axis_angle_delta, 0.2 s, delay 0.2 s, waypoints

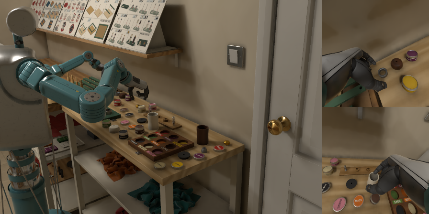R 521 -273 165, 17 41 -90, 88 -48 -5, 26, tips 15 19 124, 16 75 125, 6 43 74. L 655 326 83, -1 -39 -92, -100 0 1, 42, tips 15 -7 124, 15 -86 125, 6 -43 74. Base. Camera -211 -1596 656, 51 79 -34, 83 -55 -4

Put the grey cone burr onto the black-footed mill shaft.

right position: 2.0 -9.7 -3.0; rotation: -0.03 0.00 -1.00 10.5; gripper: 2.6; thumb: 0.0 0.0 0.0; index: 0.0 0.1 0.0; middle: 0.0 0.0 0.0
left position: 0.0 0.0 0.1; rotation: 0.61 -0.03 -0.79 0.9; gripper: 4.2; thumb: 0.0 0.0 0.0; index: 0.0 0.0 0.0; middle: 0.0 0.0 0.0
